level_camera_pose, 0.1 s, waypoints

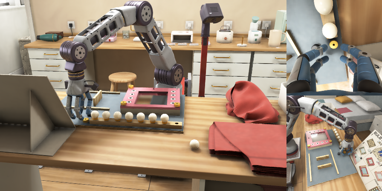R -259 468 990, 0 100 -1, -32 -1 -95, 32, tips 18 -24 146, 18 24 146, -18 24 146, -18 -24 146. Base. Camera 1314, -1 37 93, 100 2 0
R435617497500600499468499405032t500500500i500500500m500500500r500500500 B500500500

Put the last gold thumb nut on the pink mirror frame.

R435621497500600499467499406033
